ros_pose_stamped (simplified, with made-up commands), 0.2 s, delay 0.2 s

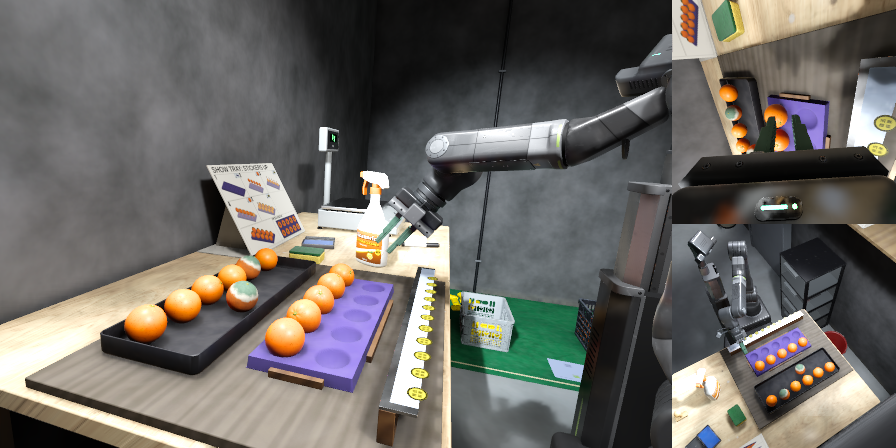R -145 -497 127, 5 -61 -79, -7 79 -61, 22. Base. Camera 628 -317 319, -91 -36 -19, -37 93 5
pose: {position: {x: -0.1447, y: -0.4974, z: 0.1273}, orientation: {x: -0.041, y: 0.946, z: -0.321, w: 0.012}}
gripper: {position: 0.0221}
base: {forward: 0.0000, left: 0.0000, turn_left: 0.000}

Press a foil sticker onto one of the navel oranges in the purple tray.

pose: {position: {x: -0.1071, y: -0.5769, z: 0.1235}, orientation: {x: -0.040, y: 0.963, z: -0.267, w: 0.013}}
gripper: {position: 0.0160}
base: {forward: -0.0001, left: 0.0000, turn_left: 0.000}
